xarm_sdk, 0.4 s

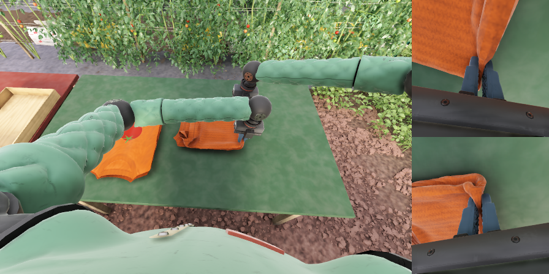R 794 -70 54, -1 12 -99, 8 -99 -12, 7. L 595 -87 54, -1 13 -99, 9 -99 -13, 8. Base. Head 8 56. Camera 137 8 741, 55 8 -83, 14 -99 0
right.set_servo_cartesian([794.3, -69.5, 54.3, -173.0, 0.1, 4.5])
right.set_gripper_position(58)
left.set_servo_cartesian([595.0, -87.0, 54.1, -172.6, 0.1, 5.0])
left.set_gripper_position(60)
base.move(0.0, 0.0, 0.0)
head.move(8.0, 55.9)

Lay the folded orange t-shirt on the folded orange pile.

right.set_servo_cartesian([793.7, -60.3, 103.8, -174.0, 0.1, 4.5])
right.set_gripper_position(44)
left.set_servo_cartesian([595.0, -77.3, 104.3, -173.8, 0.3, 5.0])
left.set_gripper_position(48)
